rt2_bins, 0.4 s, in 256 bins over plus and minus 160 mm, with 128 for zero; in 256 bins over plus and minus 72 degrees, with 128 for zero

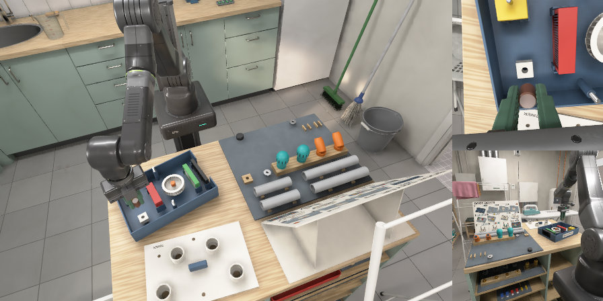R 587 -252 114, 0 0 -100, -22 97 0, 19. Base. Camera 1084 -108 800, -64 19 -74, 33 94 -5

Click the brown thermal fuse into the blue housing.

0 128 125 125 128 128 128 238 128 128 128
